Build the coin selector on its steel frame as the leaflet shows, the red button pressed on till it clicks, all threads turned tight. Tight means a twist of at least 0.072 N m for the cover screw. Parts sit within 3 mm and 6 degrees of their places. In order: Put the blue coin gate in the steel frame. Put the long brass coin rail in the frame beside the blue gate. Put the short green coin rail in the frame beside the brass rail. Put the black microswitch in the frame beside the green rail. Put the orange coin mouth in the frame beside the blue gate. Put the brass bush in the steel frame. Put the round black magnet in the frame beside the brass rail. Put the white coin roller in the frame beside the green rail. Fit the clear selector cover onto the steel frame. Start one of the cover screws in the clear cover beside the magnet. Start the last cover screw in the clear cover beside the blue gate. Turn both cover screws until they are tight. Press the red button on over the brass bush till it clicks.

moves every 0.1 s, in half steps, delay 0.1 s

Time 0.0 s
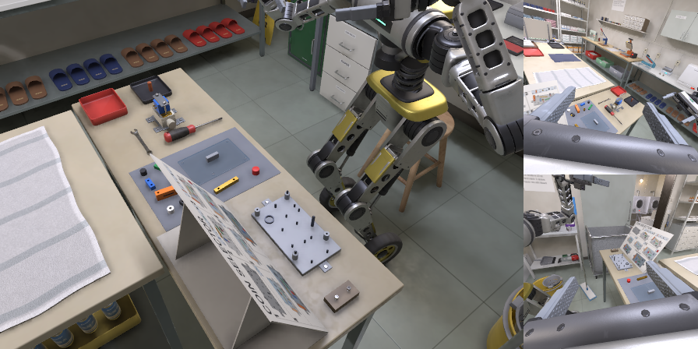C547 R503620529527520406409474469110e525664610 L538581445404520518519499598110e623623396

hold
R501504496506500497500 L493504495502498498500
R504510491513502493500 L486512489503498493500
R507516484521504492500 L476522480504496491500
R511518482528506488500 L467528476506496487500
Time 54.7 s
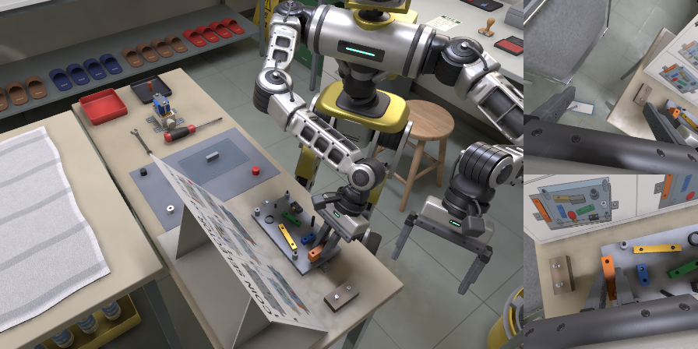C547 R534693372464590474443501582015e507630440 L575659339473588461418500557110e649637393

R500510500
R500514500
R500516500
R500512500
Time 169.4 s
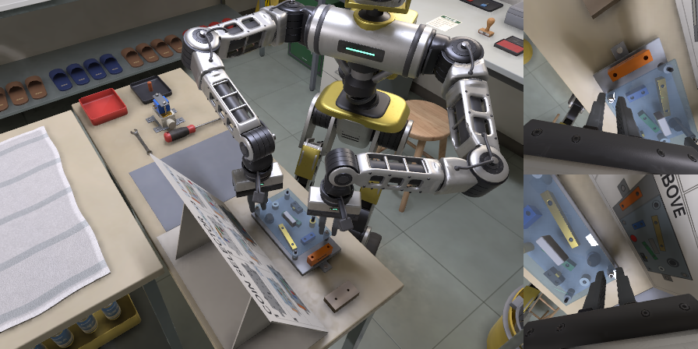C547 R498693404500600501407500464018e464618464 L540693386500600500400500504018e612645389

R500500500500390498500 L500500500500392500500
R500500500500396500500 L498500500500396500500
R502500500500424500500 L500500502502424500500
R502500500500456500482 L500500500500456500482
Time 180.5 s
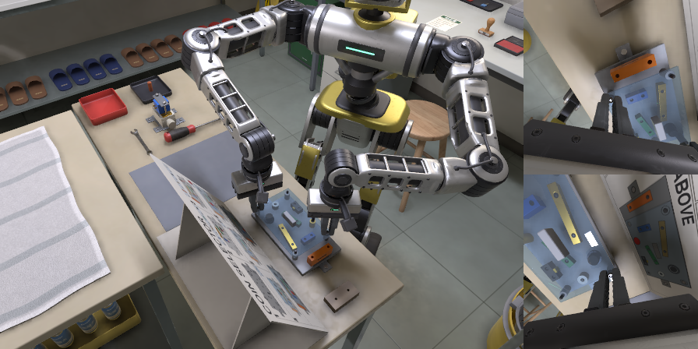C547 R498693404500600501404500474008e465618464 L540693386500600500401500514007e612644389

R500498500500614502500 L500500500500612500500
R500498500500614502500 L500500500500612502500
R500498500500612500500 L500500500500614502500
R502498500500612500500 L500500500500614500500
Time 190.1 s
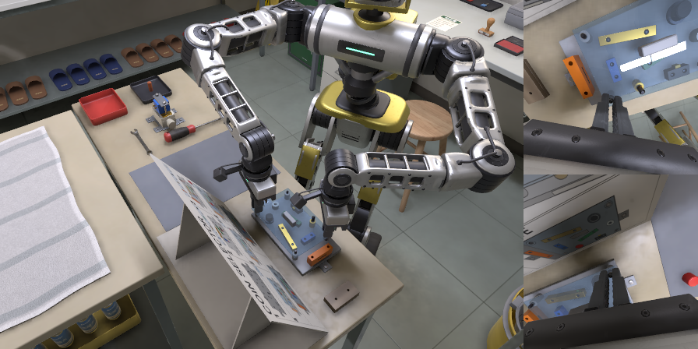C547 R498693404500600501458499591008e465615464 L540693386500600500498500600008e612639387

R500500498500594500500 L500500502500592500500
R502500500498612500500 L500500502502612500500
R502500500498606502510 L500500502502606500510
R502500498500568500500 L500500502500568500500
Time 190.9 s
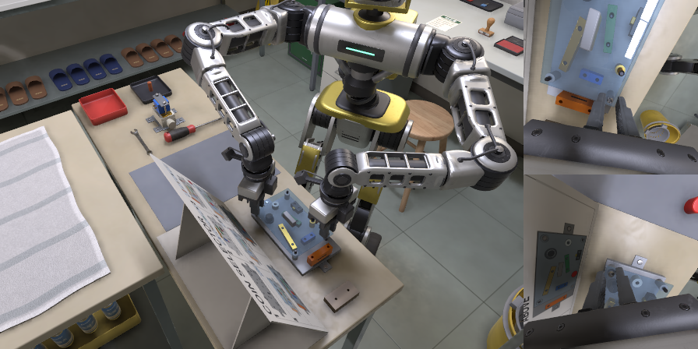C547 R498693404500600500540500592018e466614463 L540693386500600500573500568018e612637387

R500458502500492500500 L500460500500492500500
R500468500500454500500 L500468500500452500500
R500488500500412500500e498498502 L500488500500412500500
R500500500502392498500e498506500 L500500500500392500500
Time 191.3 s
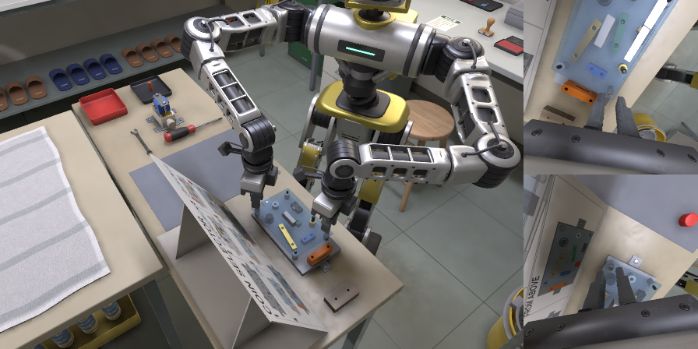C547 R498687404499600500518500598018e465612464 L540687386500600500555500584018e612635386

R500500500502394500500 L500500500500396500500
R498502500500434500500 L500500500500434500500
R500500498500476500500 L500500500500474500500
R500500500500496500500
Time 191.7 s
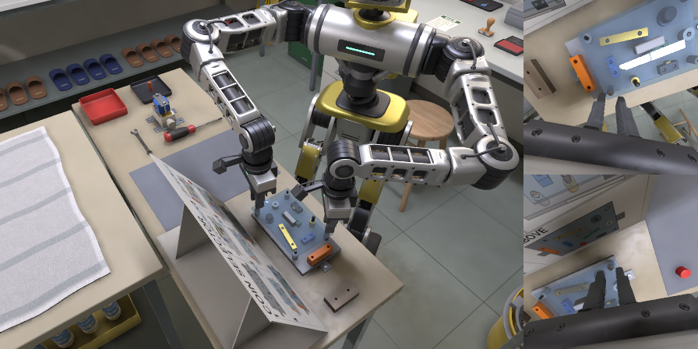C547 R498687404500600500459499591018e465613465 L540687386500600500498500600018e612636387

L500500500
R500502500 L500502500
R500512500 L500514500
R500524500 L500524500
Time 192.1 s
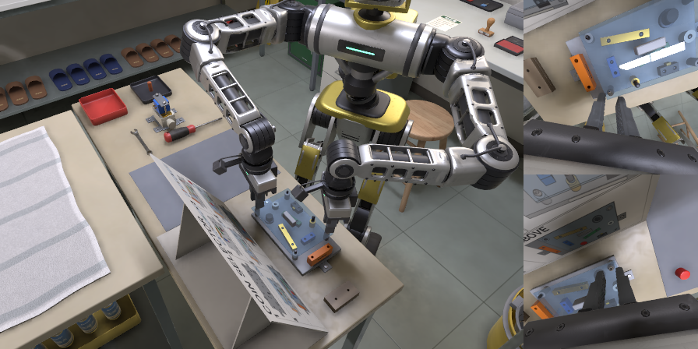C547 R498688404499600500458499591018e465614464 L540688386500600500497500600018e612636387

R500528500 L500526500
R500522500 L500522500
R500514500 L500514500
R500508500 L500508500
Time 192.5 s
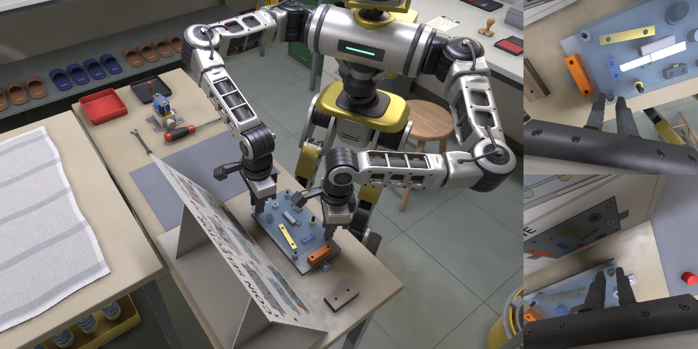C547 R498693404499600501458499591018e465616464 L540693386500600500498500600018e612638387

hold
hold
R500500500500500500482 L500500500500500500482
hold
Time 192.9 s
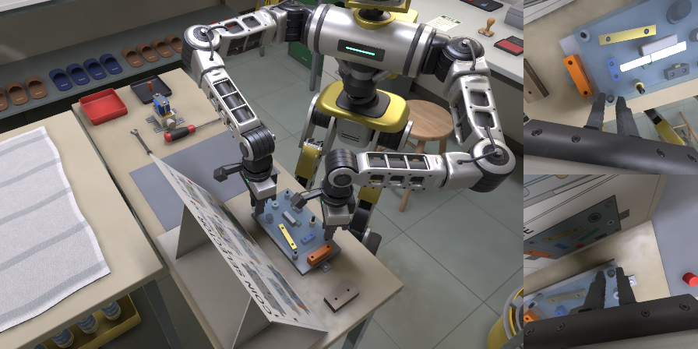C547 R498693404499600500458499591018e465616464 L540693386500600500498500600018e612639387

hold
hold
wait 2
R500500498500538500500 L500500500500540500500
R500500498500578500500 L500500500500578500500
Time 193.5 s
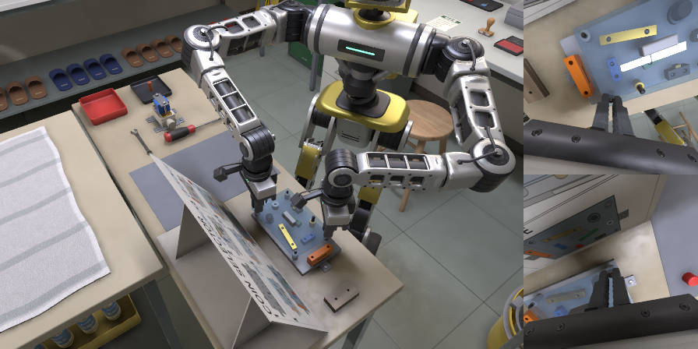C547 R498693404499600501461499592008e465616464 L540693386500600500501500600008e612639387

R500500498498594500500e504490497 L500500502502592500500
R502500498498590500500 L500500502502588500500
R502500500500562500500 L500500502500562500500
R502500498500532500500 L500500502500532500500
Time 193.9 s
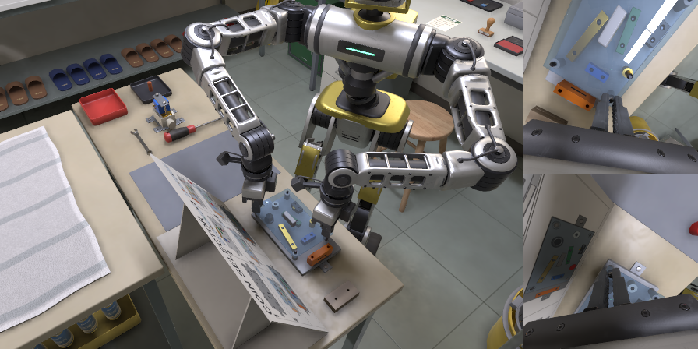C547 R498693404500600501527499596008e465615464 L540693386500600500562500578008e612637387

R500500498500516500500 L500500502500516500500
R500500498498510500500 L500500502502510500500
R500500498498508500500 L500500502502506500500
R500500498500506500500 L500500502500506500500
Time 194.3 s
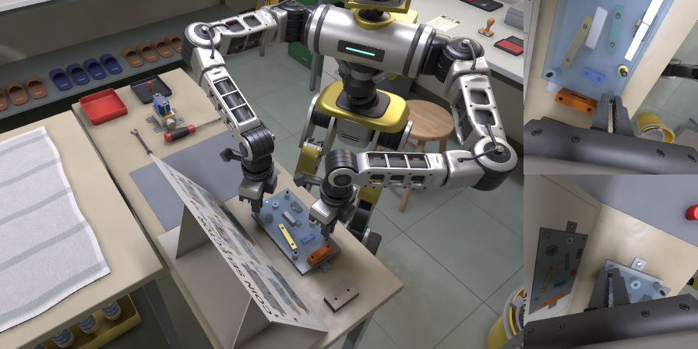C547 R498693404500600500535500594008e465614464 L540693386500600500569500572008e612637387

hold
hold
R500500498498500500510 L500500502502500500510
hold
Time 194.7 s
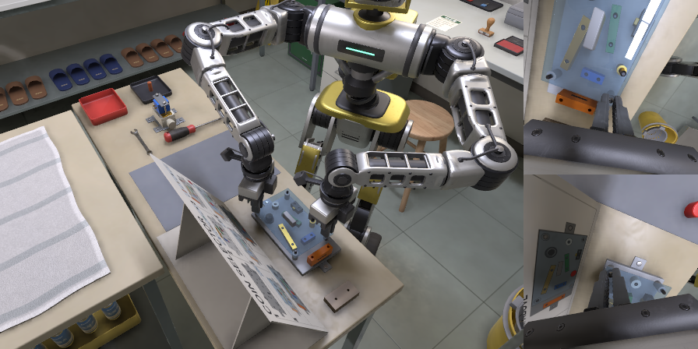C547 R498693404500600501537499593008e465614463 L540693386500600500571500571012e612637387

L500500500500498500500
hold
hold
hold
R500500502500498500500 L500500498500498500500
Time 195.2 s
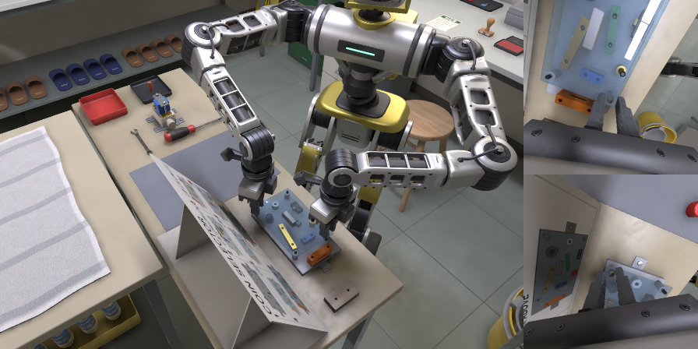C547 R498693404500600500537500593018e465614464 L540693386500600500570500571018e612637387

R500500500500490500500 L500500498500490500500
R500500500502454500500 L500500500500454500500
R500500500502418500500 L500500500500418500500
R500500500500400500500 L500500500500400500500
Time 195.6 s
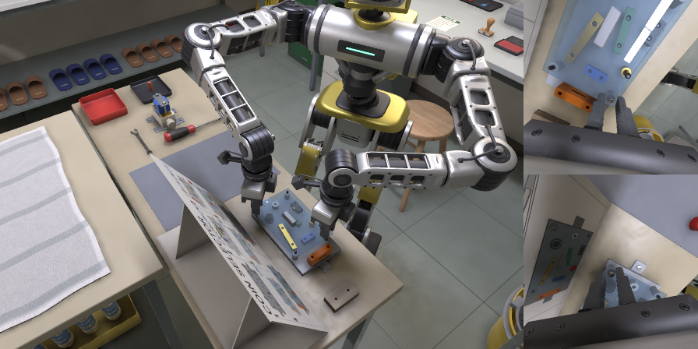C547 R498693404500600501505499600018e465615464 L540693386500600500544500590018e612638387

R500500500500398500500 L500500500500398500500
R500502500500396500500 L500500500500398500500
R500502500500396498500e498500502 L500500500500396500500
R500500500500396498500 L500500500500396500500
